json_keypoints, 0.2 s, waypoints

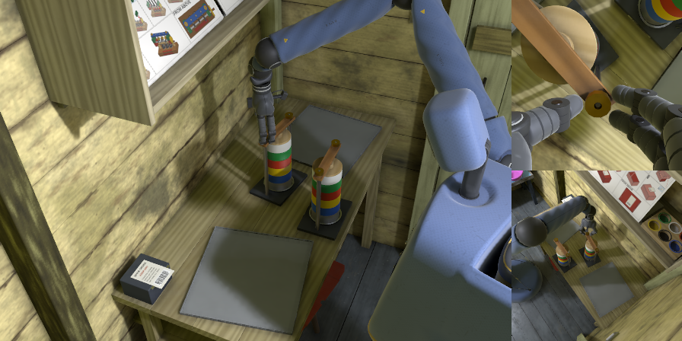R 817 -130 292, 0 0 -100, -84 54 0, 30, tips 0 -27 177, 15 26 178, -15 25 178. Base. Camera -272 932 1432, 56 -52 -65, -71 -70 -5
{"arm": {"points": [817.3, -129.8, 411.8, 838.3, -143.3, 291.9, 796.6, -116.2, 291.8], "thumb": [0.0, -26.8, 176.7], "index": [15.2, 25.6, 178.3], "middle": [-15.2, 25.1, 178.1]}, "base": [0.0, 0.0, 0.000]}

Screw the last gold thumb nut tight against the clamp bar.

{"arm": {"points": [817.4, -129.7, 412.6, 842.3, -132.7, 292.6, 792.5, -126.1, 292.6], "thumb": [0.0, -26.9, 176.5], "index": [15.2, 26.3, 178.6], "middle": [-15.2, 25.3, 178.0]}}
